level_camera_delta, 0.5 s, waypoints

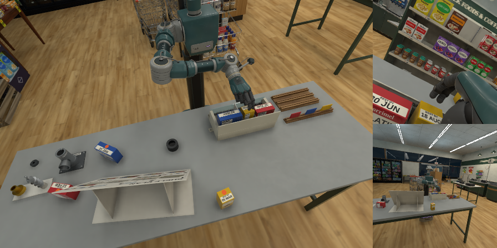R 221 629 592, 25 87 -42, 13 -46 -88, 50, tips 15 15 124, 24 79 126, 6 79 125, -10 42 59, -22 40 54. Base. Camera 1603, -9 78 62, 99 11 0

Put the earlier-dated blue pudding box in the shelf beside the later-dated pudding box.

R292506455515525523501t500500500i500500500m500499500r500499507l501498504 B500500500
